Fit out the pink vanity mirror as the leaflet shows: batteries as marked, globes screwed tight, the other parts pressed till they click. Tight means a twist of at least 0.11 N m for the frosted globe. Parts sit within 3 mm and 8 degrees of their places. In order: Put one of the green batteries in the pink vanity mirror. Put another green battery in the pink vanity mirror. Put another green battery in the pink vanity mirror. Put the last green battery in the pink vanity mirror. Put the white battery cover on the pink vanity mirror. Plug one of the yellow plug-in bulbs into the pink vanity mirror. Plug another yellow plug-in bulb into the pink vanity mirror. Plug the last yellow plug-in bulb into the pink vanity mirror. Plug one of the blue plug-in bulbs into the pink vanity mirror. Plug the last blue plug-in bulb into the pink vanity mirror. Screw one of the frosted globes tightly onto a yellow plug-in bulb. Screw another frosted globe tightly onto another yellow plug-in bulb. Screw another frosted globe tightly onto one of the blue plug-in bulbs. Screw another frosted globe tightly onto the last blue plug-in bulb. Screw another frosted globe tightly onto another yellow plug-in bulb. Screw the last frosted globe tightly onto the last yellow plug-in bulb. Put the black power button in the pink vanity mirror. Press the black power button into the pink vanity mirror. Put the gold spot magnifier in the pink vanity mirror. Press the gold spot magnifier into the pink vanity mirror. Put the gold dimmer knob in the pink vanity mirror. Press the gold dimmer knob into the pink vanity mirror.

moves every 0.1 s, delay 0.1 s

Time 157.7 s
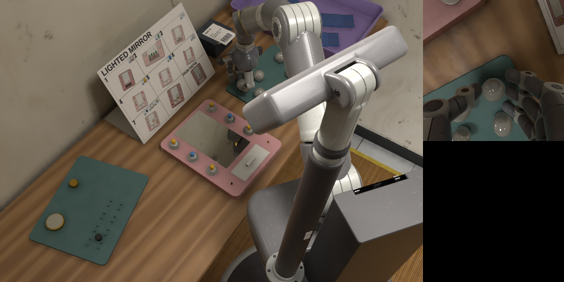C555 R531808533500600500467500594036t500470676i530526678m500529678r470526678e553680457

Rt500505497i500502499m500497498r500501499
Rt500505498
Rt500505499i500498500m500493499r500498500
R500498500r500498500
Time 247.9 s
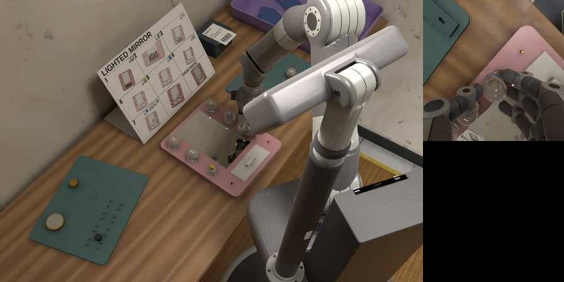C555 R534802480501600500499500400035t500472675i530522677m500530678r470521677e565653431

R500502500500508500500
R500501499500519500500
R500501499500533500500
R501501499500547500500
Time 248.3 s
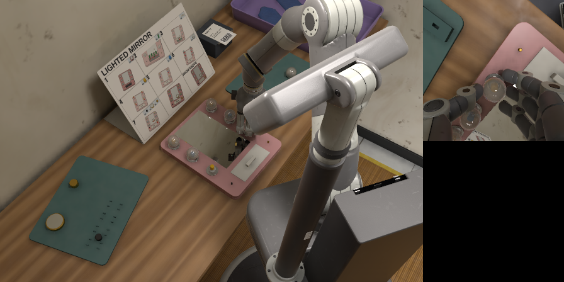C555 R534803480501600500485500401035t500472675i530522677m500530678r470521677e564653431

R501501499500555500500
R500501499500557500500e481499493
R501501499500557500500
R500501499500557500500
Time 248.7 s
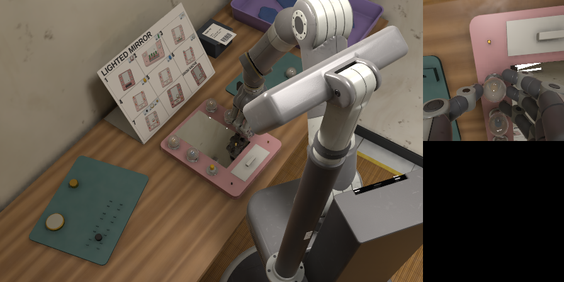C555 R535803480500600500420500440035t500471675i530522677m500530678r470521676e557653429

R500501498500557500500
R500501498500557500500
R500501498500557500500
R500501499499557500500
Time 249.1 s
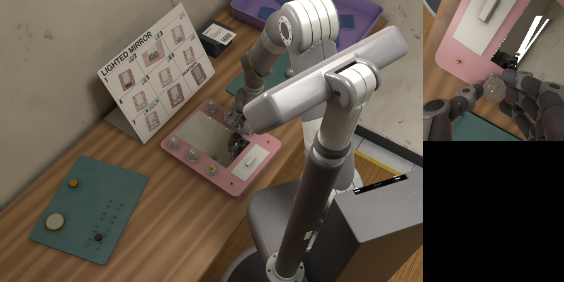C555 R535803480500600500403500523035t500472675i530522677m500530678r470521676e550652426

R499501499499556500500e480503493
R499501499500556500500
R499501499500556500500
R499501499500556500500
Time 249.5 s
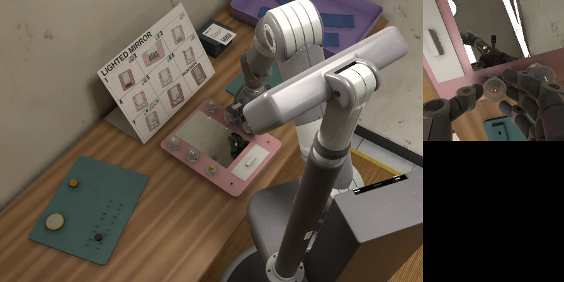C555 R535803480499600500455500589035t500472675i530522677m500530678r470521676e543654423

R499501499500557500500
R499501499500556500500
R499501500500556500500e474508491
R499501500500556500500
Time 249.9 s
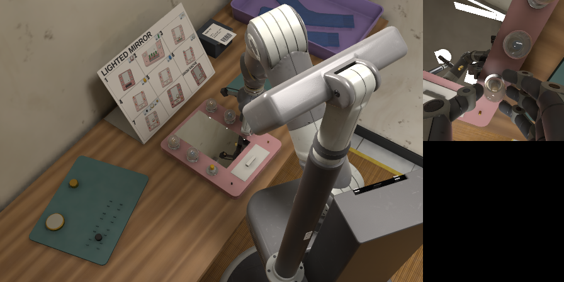C555 R534803480499600500549500587035t500472675i530522677m500530678r470521676e531656418

R499501500500556500500
R499501500500557500500
R499501500500556500500
R500501500500556500500
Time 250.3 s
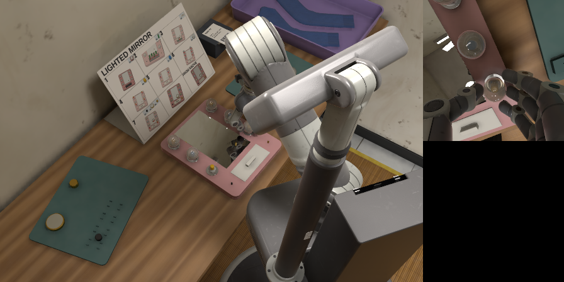C555 R534803480500600501598500519035t500472675i530522677m500530678r470521676e520661414

R500501501499556500500
R500501501500556500500
R500501500500556500500
R500501500500557500500
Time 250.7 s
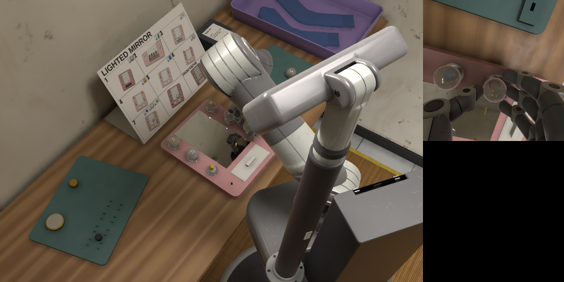C555 R534803480500600501585500447035t500472675i530522677m500530678r470521676e511667411

R501501500500556500500e469530490
R501501500500556500500
R501501500500547500500
R500501500500534500500
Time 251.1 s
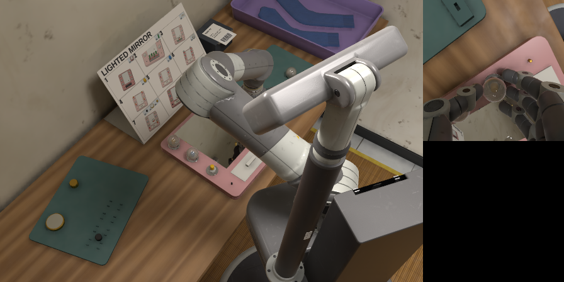C555 R534803480500600500514500401035t500472675i530522677m500530678r470521676e498679406

R500501499500519500500
R500500499500507500500
hold
R500501500
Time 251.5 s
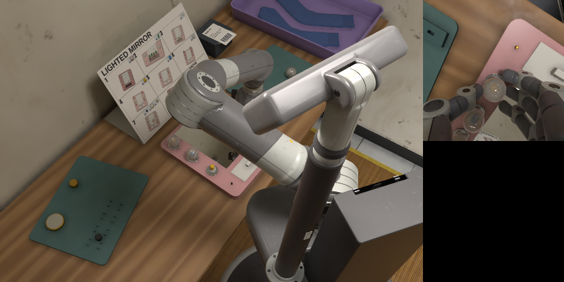C555 R534803480501600501480501402035t500472675i530522677m500530678r470521676e494684405

Rm500490498
Rt500503499m500495499
R500500499t500499500m500501500
R500499499t500498500i500502500m500502500r500502500
R500499500t500497500i500504500m500503500r500504500
R500499500t500496500i500505500m500504500r500505500
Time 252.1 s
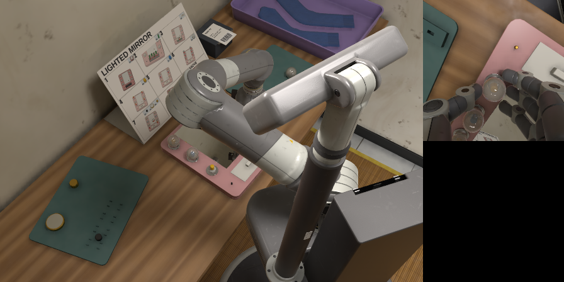C555 R534803480501600500480501402039t500469676i530522677m500531678r470522676e494684405

R500499500t500495500i500508501r500509501
R500499500499492500500i500507501m500501500r500508501
R500500500499480500500t500498500i500506501r500507501
R501500501499465501500
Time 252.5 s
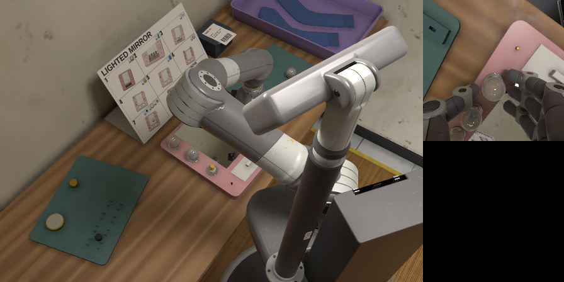C555 R534803480501600500489500401046t500465676i530530677m500534678r470530677e495683405

R501500500500452501500
R500500500500446500500i500502500
R499500499500444500500
R498499499500444500500
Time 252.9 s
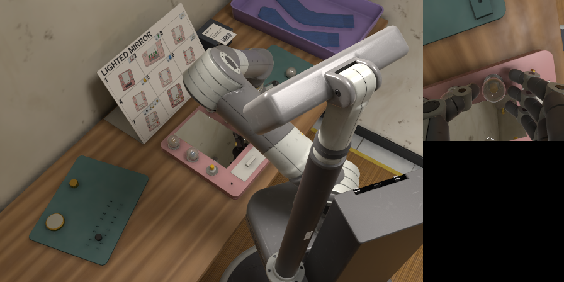C555 R534803480501600499559499419046t500465676i530533678m500534678r470533678e503674409

R500499499500444500500
R500500499500444500500
R500500499500444500500
R500500499500444500500
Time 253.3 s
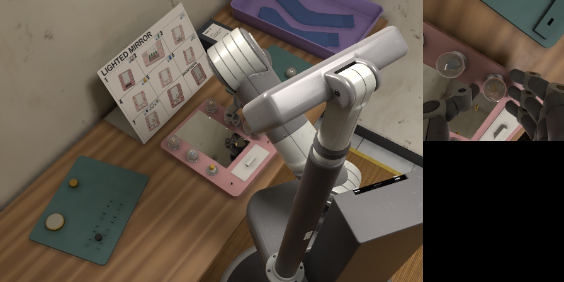C555 R534803480501600500600499493046t500465676i530534678m500534678r470533678e516664413

R500500499500444500500
R501500499500444500500
R501499499500444500500
R501499500500444501500
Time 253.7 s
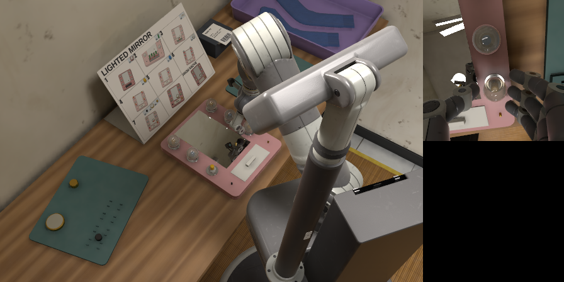C555 R534803479501600501569499572046t500465676i530534678m500534678r470533678e527657417

R501500500499445500500
R501500500499445500500
R501500500500444500500
R501500500500444500500e518497506
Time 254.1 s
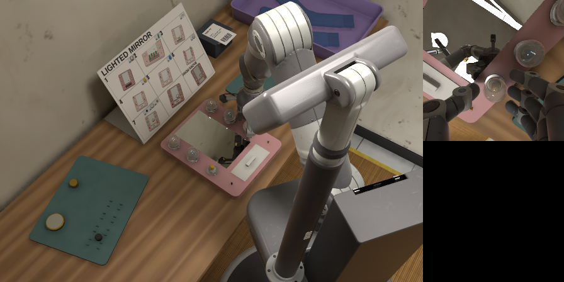C555 R534803479500600500490500600046t500465676i530534678m500534678r470533678e538654421

R501500501500445500500
R500500501500444500500
R501500501499444500500
R501500501499444500500
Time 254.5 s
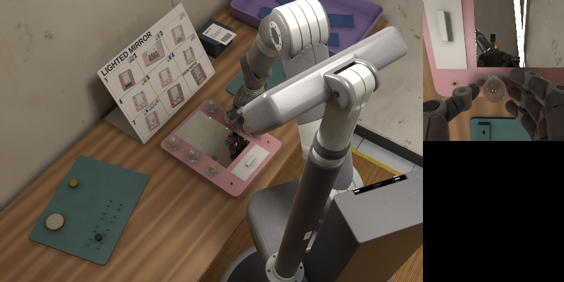C555 R535803480500600501418499557046t500465676i530534678m500534678r470533678e546653424

R500500501500444500500
R500500501500444500500e514499506
R500500500500444500500
R500500501500444500500
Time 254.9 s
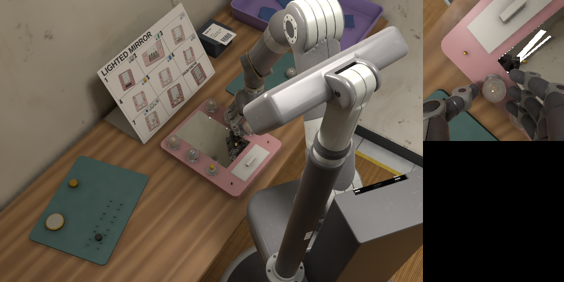C555 R535803480500600500403500474046t500465676i530534678m500534678r470533678e554653427

R500500501499444500500
R499500500499445500500
R499501500500445500500
R499500500500453501500
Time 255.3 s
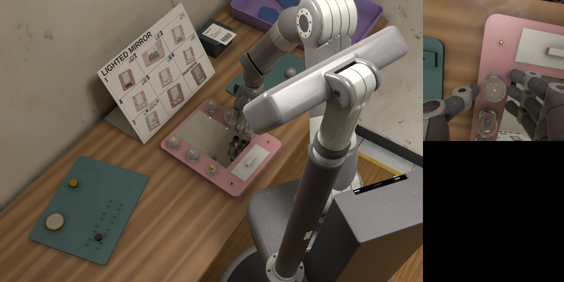C555 R534803480500600499467500406046t500465676i530534678m500534678r470533678e563653431

R500500500500466501500t500501500i500499500m500498499r500499500e507501503
R500500500500481500500t500510500i500491500m500489499r500491500
R499501500t500511500i500489500m500488500r500489500
R500501500500499500500t500501500i500500501m500500501r500501500
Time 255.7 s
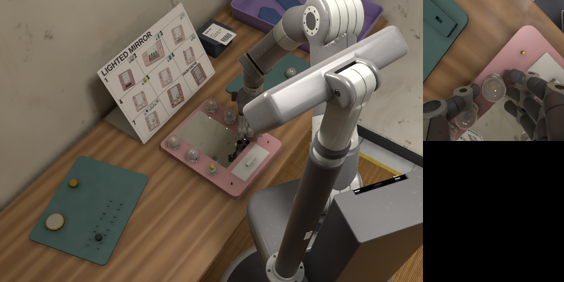C555 R534803480500600499500499400038t500469676i530530678m500530678r470529678e565654432

Rt500502499i500502500m500499499r500502500
Rt500507497i500501499m500496498r500501499
Rt500512496i500496498m500493498r500496499
R500500500500501500500
